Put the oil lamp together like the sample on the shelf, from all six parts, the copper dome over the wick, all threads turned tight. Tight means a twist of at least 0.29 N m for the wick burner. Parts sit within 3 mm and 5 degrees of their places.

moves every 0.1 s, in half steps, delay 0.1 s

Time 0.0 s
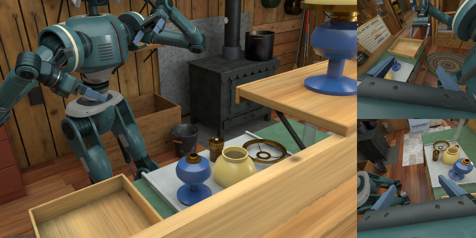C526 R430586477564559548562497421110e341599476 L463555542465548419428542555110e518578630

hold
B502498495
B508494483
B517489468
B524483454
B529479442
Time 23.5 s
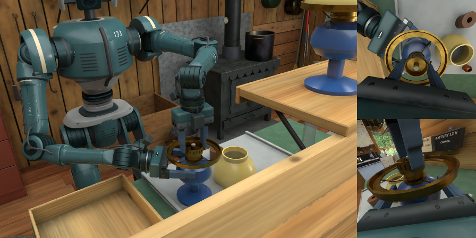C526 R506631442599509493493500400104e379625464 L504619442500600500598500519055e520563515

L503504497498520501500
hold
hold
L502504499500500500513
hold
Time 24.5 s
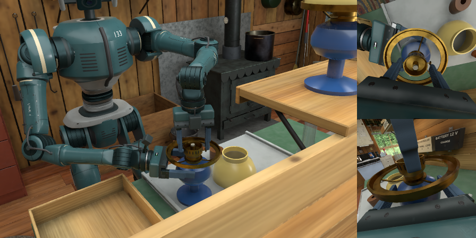C526 R506631443599508493493499400104e378625465 L505619442500600500597500526068e520563515

L500498500500394500500
L500498500500394500500
L500498500501394502500
L500500500501394502500
L500502500503394501500
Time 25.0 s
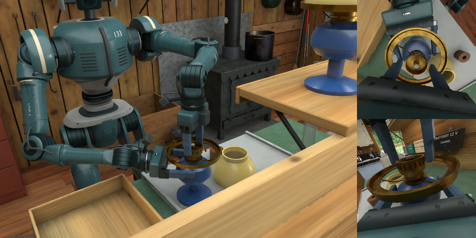C526 R506631443599509493493499400104e378625464 L505618442500600500530501596068e520564516

L500500500503394501500
L499500498500394500500
L499500498500392500500
L502500499500392500500
L502500499500394500500
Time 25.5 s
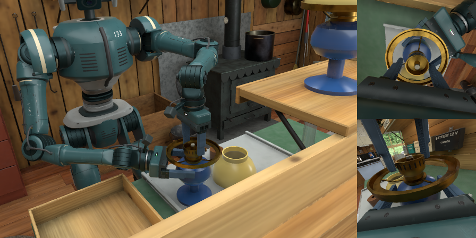C526 R506631443599509493493499400104e378625464 L505618442500600500434500575068e520564516

L500500500501394502500
L500500500501394502500
L500502500503394501500
L500502500503394501500
L500500500500394500500
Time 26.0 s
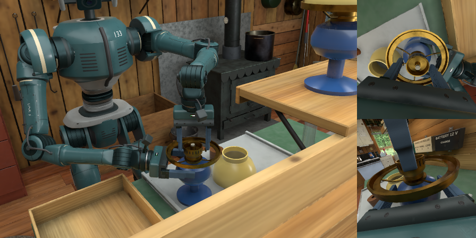C526 R506631443599509493493499400104e378625464 L505618442499600500401499484068e520565516

L500500500500394500500
L500500500503392501500
L500500500503392501500
L500500500500394500500
L500502500500394500500
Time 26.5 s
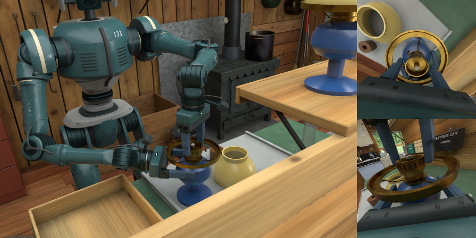C526 R506631443599509493493499400104e378625464 L505618442500600499462499407068e520566516

L499502498503394501500
L499502498503394501500
L500502500500394500500
L500502500500394500500
L502502499501394502500
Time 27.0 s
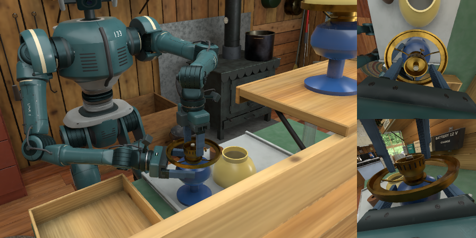C526 R506631443599509493493499400104e378625464 L505619442500600499559499419068e520567516

L500504500501418502500
L500504500502460499500
hold
L500500500500500500500
L500500500500500500460
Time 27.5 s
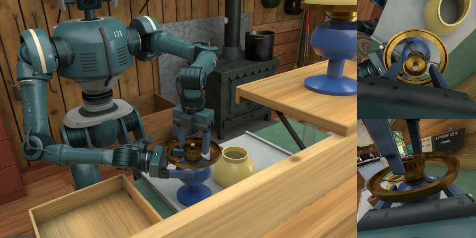C526 R506631443599509493493499400104e378625464 L505619442500600500584500446068e520568516

L500500500500500500460
L500500500500502500460
L504500499500500500460
L504500499500500500490
L504500499500500500490
L504500499500524500490
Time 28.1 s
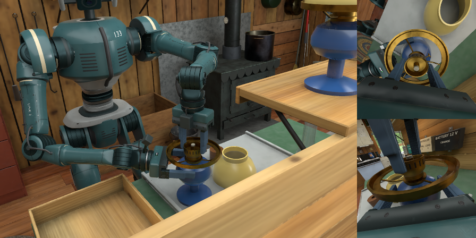C526 R506631443599508493493499400104e379625464 L504619442500600500584500446056e520568515

L504500499500568500500
R498502501 L502500499497598499500
L502500499497606499500
L504500499497606499500
L504500499499608498500
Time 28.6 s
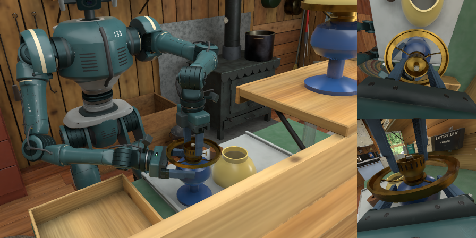C526 R506631443599508493493499400104e378625465 L504619442500600500526500404056e520567516

L504500499497608499500
L504500499497608499500
L504500499497608499500
L504500499497608499500
L504500499496608499500
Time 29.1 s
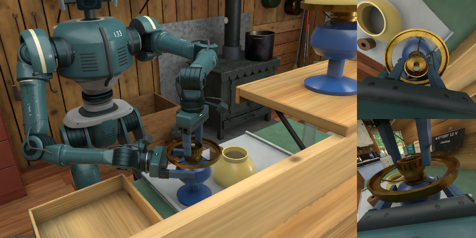C526 R506631443599508493493499400104e379625465 L504619442500600501432501427056e519566515

L504500499496608501500
L504500501498608501500
L503500501498608501500
L503500501498608501500
L504500501500606500500
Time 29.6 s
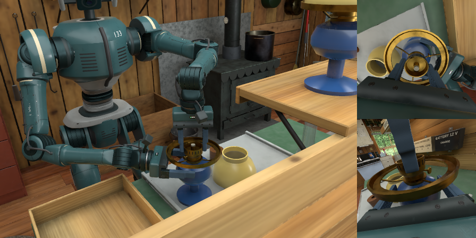C526 R506631443599508493493499400104e379625465 L504619442500600500402500520056e520565516

L504500501500606500500
L504500501499608498500
L504500501497608499500
L506500500497608499500
L506498500497608499500
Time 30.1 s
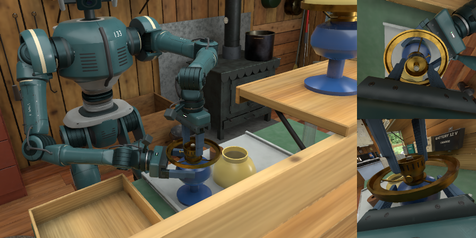C526 R506631443599508493493499400104e378625465 L504620442499600500465500594056e520564516

L506498498497608499500
L506500498497608497500
L506500498497608497500
L506498498496608499500
L506498498496606499500
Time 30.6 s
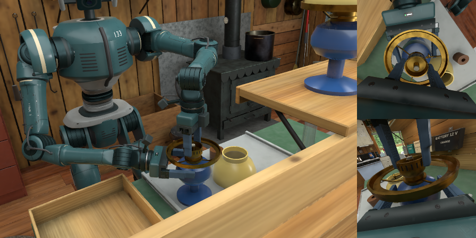C526 R506631443599508493493499400104e379625465 L504620442500600501562499578056e520564515

L504500499496606499500
L503500497498608501500
L503498497498584501500
L504498499498540501500
hold
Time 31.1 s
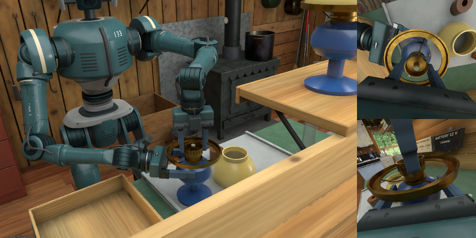C526 R506631443599508493493499400104e379625465 L504620442500600500600500503056e520563516

hold
L504498499500500500512
hold
hold
hold
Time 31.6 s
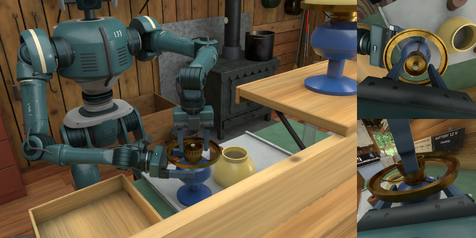C526 R506631443599508493493499400104e378625465 L505619442500600500600500502068e520563516

L499500498500494500500
L499500498500456500500
L498498501500414500500
L498498501501398502500
L500498500501394502500
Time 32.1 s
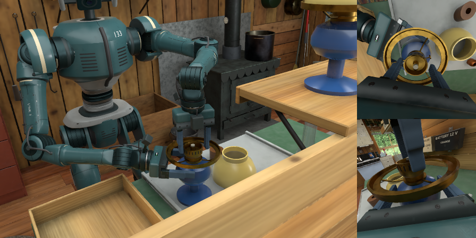C526 R506631443599508493493499400104e378625465 L505619442500600500590500544068e520563516

L500498500501392502500
L500498500500394500500
L500500500502394499500
L500500500501394502500
L500500500501394502500
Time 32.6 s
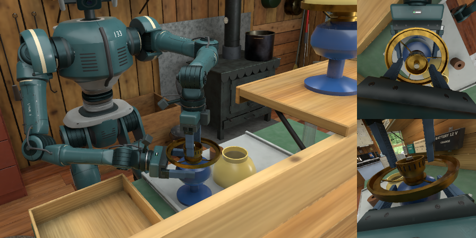C526 R506631443599508493493499400104e378625465 L505619442500600500510500599068e520563516

L500500500500394500500
L500500500500394500500
L500500500501392502500
L500502500503392501500
L499500498503394501500
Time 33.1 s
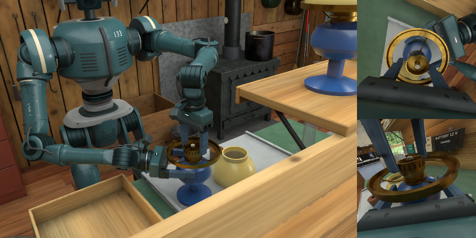C526 R506631443599508493493499400104e378625465 L505619442500600500421500561068e520564516

L499500498500394500500
L500500500500394500500
L500500500500394500500
L502500499500394500500
L500500500501394502500
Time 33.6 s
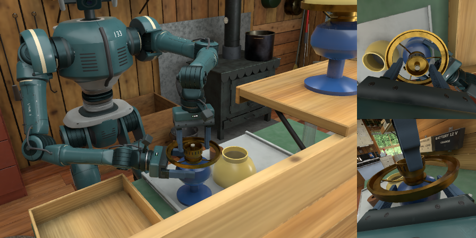C526 R506631443599508493493499400104e378625465 L505619442500600499406500465068e520565516

L500500500503394501500e497510499
L500500500503394501500
L500500500500392500500
L500500500500392500500
L500502500503394501500
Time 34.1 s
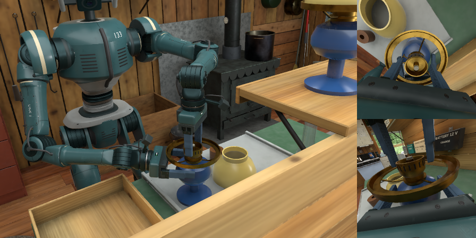C526 R506631443599508493493499400104e378626465 L505619442500600499481499402068e520567516

L500502500503394501500
L500502500500394500500
L500504500500394500500
L500504500501400502500
L500502500501438502500
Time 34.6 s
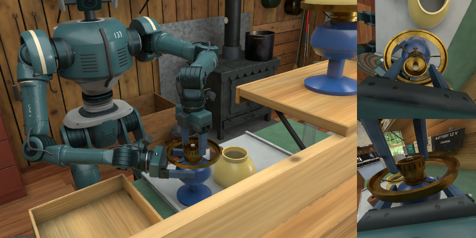C526 R506631443599508493493499400104e378626465 L505619442500600500573500431068e520568516

hold
hold
L500502500500500500460
L500500500500500500460
L500500500500500500460
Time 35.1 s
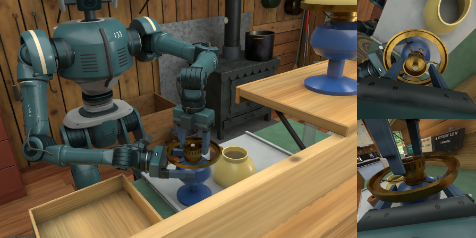C526 R506631443599508493493499400104e379626465 L504620442499600500584500446058e520568516

L504500499500500500490
L504500499500508500490
L504500499499542498490
L504500499499578498500
L504500499499596498500
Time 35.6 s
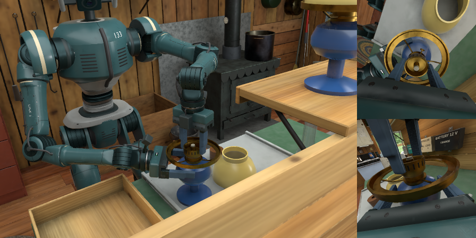C526 R506631443599508493493499400104e379626465 L504620442499600500570500429055e520568516

L504500499499600498500
L504500499497600499500
L504500499497600499500
L504500499497600499500
L504500499497600499500
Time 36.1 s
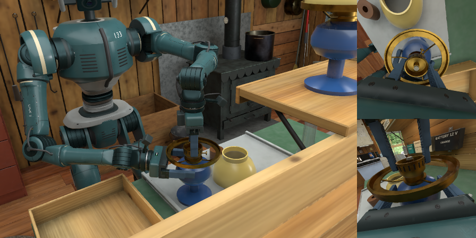C526 R506631443599508493493499400104e379626465 L504620442499600501485501401055e520567515

L504500499496600499500
L504500499496600499500
L504500499496600499500
L504500499498600501500
L504500501498600501500
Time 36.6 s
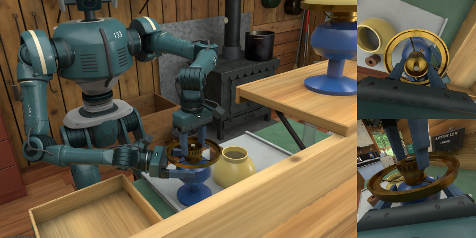C526 R506631443599508493493499400104e379626465 L504620442500600500411500454055e520566515

L504500501498596501500
L504500501498580501500
L504500501500564500500
L504500501500556500500
L504500501500550500500
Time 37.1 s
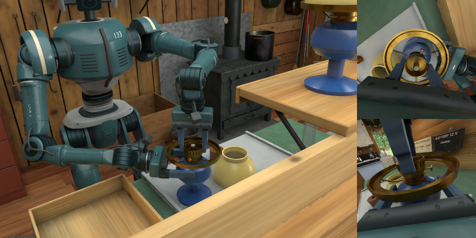C526 R506631443599508493493499400104e379626465 L504620442500600500404500527055e520565515

L504500501500534500500
hold
hold
hold
R498502501501496502510 L504500499499506498520
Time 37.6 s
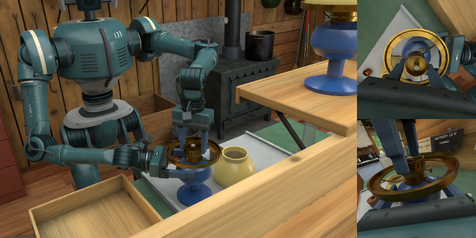C526 R506631443599508492492499400104e379627466 L504620442500600500410500543056e520565516

hold
R499502498 L501500497500504500500
hold
hold
hold
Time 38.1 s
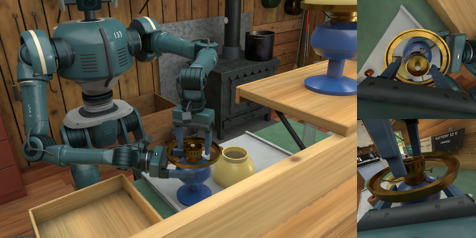C526 R506631443599508493493499400105e378626465 L505620442500600500411500545076e520565515

hold
hold
hold
hold
R490498501 L500488500
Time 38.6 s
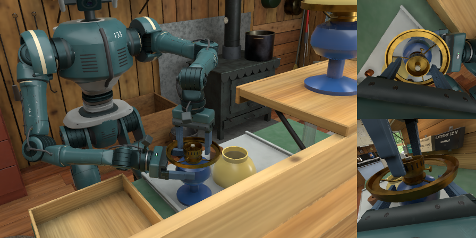C526 R506631442599509494494500400110e378626465 L505620442500600500411500545076e520565515

R477498501 L503472501498498501484
R459498504 L510460505496496501500
R444496504 L525458511494494500500
R439494500499498503500 L553468518485486501500
R442490490498494507500 L577484526479478501500
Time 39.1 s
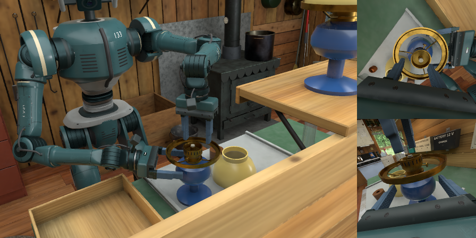C526 R494630443599510494494499400110e367627465 L511610444500600493408503539060e525561521

R454486476498488513500 L587496531475476502500
R468482462496482520500 L588502529475476500500
R476480453495478523500 L588508527475476500500
R479478450495476523500 L583516526475474502500
R481474451494476525500 L582524525475474500500
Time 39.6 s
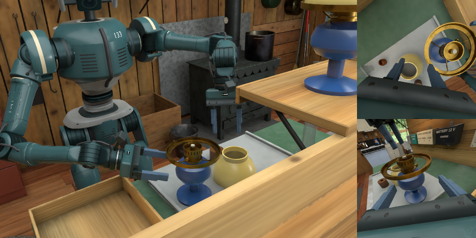C526 R484626433596527510512496401110e361615452 L534612452503595470401508515060e538565543

R486472452494476525500 L581532521475476500500
R489472451494478525500 L578542518473476501500
R491472450496478525500 L575550516475476500500
R491470450496478525500 L575556516475474500500
R492468452494478525500 L575558514475474500500
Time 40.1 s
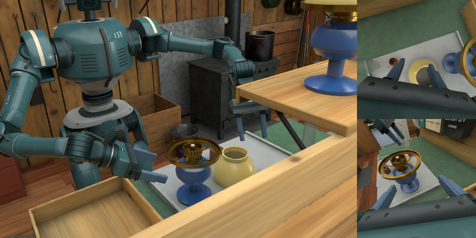C526 R481618419582550528534496406110e371601439 L556624457512585449401508489060e541573560

R493470454493478523500 L573560515473476501500
R494474458495480521500 L574560517473476501500
R495480468497486516500 L575558516475476500500
R495488480498492511500 L568556515477476501500
L549550508484482501500
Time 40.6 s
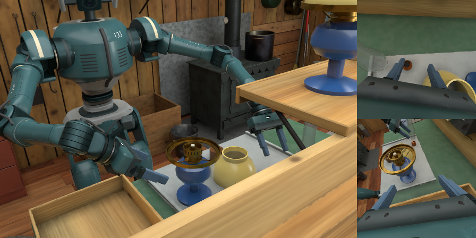C526 R480611409567564538549500413110e383587433 L576640461525572435406501466060e539583567

R499500498 L530542500489490499500
R500500500500500500500 L513528495
L505518496
R500500500 L501508497
hold
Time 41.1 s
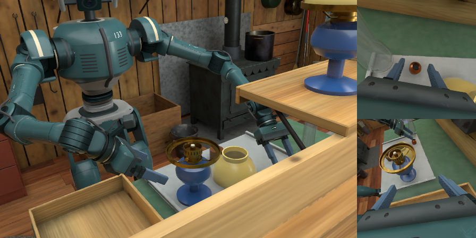C526 R479611409567564538550500413110e384587433 L580647461528568432408500462060e538586565

hold
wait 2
L499510496
L497522492
L499532490
L503534490
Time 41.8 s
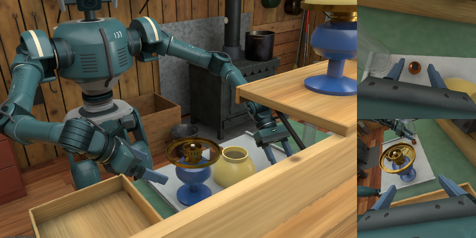C526 R479611409567564538549500413110e384587433 L580650460528568433408500462060e537589562

L502528493
L501518496
hold
L502502499
L502500499500500500460
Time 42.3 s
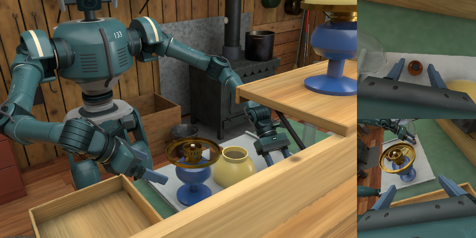C526 R479611409567564538549500413110e384587433 L580656458528568433408500462060e536591559

L499500498500500500460
L500500500500500500460
L500500500500500500460
L500500500500500500460
L500500500500500500490
